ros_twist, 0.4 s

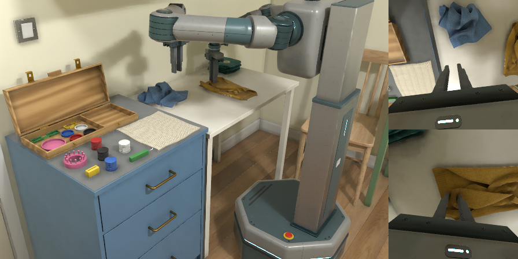R 620 -120 791, 0 0 -100, -92 38 0, 29. L 538 287 972, 0 1 -100, 0 -100 -1, 26. Base. Camera -596 1575 1548, 55 -69 -46, -78 -63 1

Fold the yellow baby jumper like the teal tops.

right_twist: {linear: {x: 0.003, y: -0.005, z: 0.057}, angular: {x: 0.00, y: 0.00, z: -0.13}}
right_gripper: {position: 0.029}
left_twist: {linear: {x: 0.000, y: 0.000, z: 0.000}, angular: {x: 0.00, y: 0.00, z: 0.00}}
left_gripper: {position: 0.026}
cmd_vel: {linear: {x: 0.000, y: 0.000}, angular: {z: 0.000}}
